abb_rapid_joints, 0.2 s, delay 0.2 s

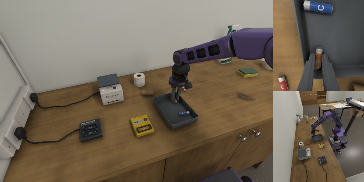R joints -16 32 -6 88 2 55 18, 572 100 23, 8 -1 -100, 15 99 0, 14. Torso joints 54. Camera 59 453 532, 77 -22 -60, -31 -95 -5
MoveAbsJ [-15.6,32.2,-6.5,88.2,2.2,55.3,17.8], vmax, fine, tool0;
g_MoveTo 14.0;
Set_torso [53.5];

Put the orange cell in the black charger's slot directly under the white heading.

MoveAbsJ [-15.6,30.9,-6.5,87.1,2.1,57.5,17.8], vmax, fine, tool0;
g_MoveTo 0.0;
